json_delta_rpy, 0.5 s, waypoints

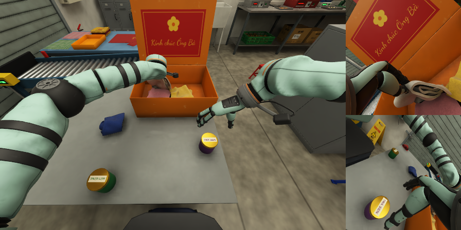R 432 -139 157, 0 0 -100, 10 100 0, 81, tips 13 -11 103, 18 89 104, 3 90 105. L 774 67 129, 37 5 -93, -92 -10 -38, 0, tips 4 -31 104, 18 -40 105, 3 -47 108. Base. Head 0 36. Camera 214 -1 473, 64 0 -77, 0 -100 0

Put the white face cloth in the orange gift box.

{"right": {"position": {"x": 0.0, "y": -0.2, "z": 0.0}, "thumb": {"thumb_x": 0.1, "thumb_y": 0.0, "thumb_z": 0.0}, "index": {"index_x": 0.1, "index_y": 0.2, "index_z": -0.1}, "middle": {"middle_x": -0.1, "middle_y": 0.2, "middle_z": 0.0}}, "left": {"position": {"x": -52.1, "y": 0.0, "z": -26.1}, "rotation": {"roll": -1.9, "pitch": 15.4, "yaw": -0.2}, "thumb": {"thumb_x": 14.8, "thumb_y": -41.3, "thumb_z": -24.7}, "index": {"index_x": -2.7, "index_y": 23.9, "index_z": -16.1}, "middle": {"middle_x": 1.2, "middle_y": 19.6, "middle_z": -11.6}}, "base": {"forward": 0.0, "left": -0.2, "turn_left": 0.0}}
